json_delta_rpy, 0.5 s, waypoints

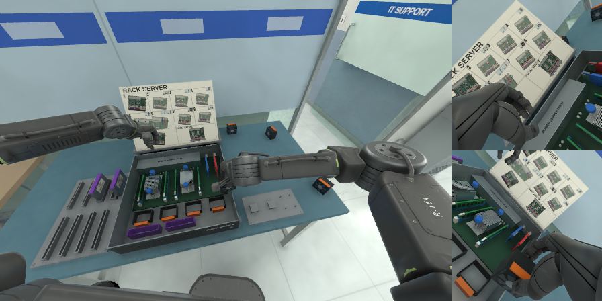R 436 27 166, 0 0 -100, 91 41 0, 32, tips 13 17 104, 19 61 105, 7 61 105, -8 28 56, -18 34 44. L 545 331 216, 0 0 -100, -100 0 0, 18, tips 13 -24 104, 20 -54 105, 6 -55 105, -8 -34 56, -18 -33 50. Base. Camera 135 8 634, 69 6 -72, 8 -100 0

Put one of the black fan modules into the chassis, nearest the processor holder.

{"right": {"position": {"x": -21.7, "y": 42.1, "z": -79.2}, "rotation": {"roll": 0.0, "pitch": 0.1, "yaw": -7.8}, "grip": 0.21, "thumb": {"thumb_x": 5.1, "thumb_y": 41.6, "thumb_z": -18.5}, "index": {"index_x": -2.2, "index_y": -22.0, "index_z": -7.0}, "middle": {"middle_x": -1.8, "middle_y": -21.2, "middle_z": -8.8}, "ring": {"ring_x": -0.1, "ring_y": 0.0, "ring_z": 0.1}, "little": {"little_x": 0.5, "little_y": 0.1, "little_z": 0.5}}, "left": {"position": {"x": -0.2, "y": 0.2, "z": -0.2}, "thumb": {"thumb_x": 0.1, "thumb_y": -0.5, "thumb_z": 0.0}, "index": {"index_x": 0.0, "index_y": -0.8, "index_z": 0.8}, "ring": {"ring_x": -0.3, "ring_y": 0.4, "ring_z": 0.1}, "little": {"little_x": 0.2, "little_y": 0.1, "little_z": 0.0}}, "base": {"forward": 0.0, "left": 0.1, "turn_left": 0.0}}
